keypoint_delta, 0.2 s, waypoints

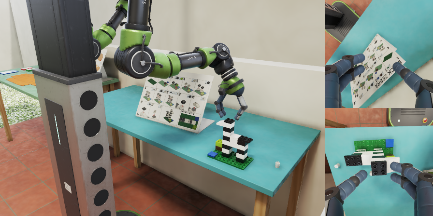R 255 389 947, -1 100 2, -78 -2 62, 41, tips 0 -30 145, 12 28 146, -12 28 147. L -146 171 1434, 0 100 0, 9 0 100, 50, tips 0 34 145, 12 -33 146, -12 -33 146. Base. Camera 581, -1 35 94, 100 2 0

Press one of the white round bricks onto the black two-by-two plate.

R502477499503501497496501502t500499500i500502500m500502500 L500500500499500496500500505t500500500i500500500m500500500 B500500500
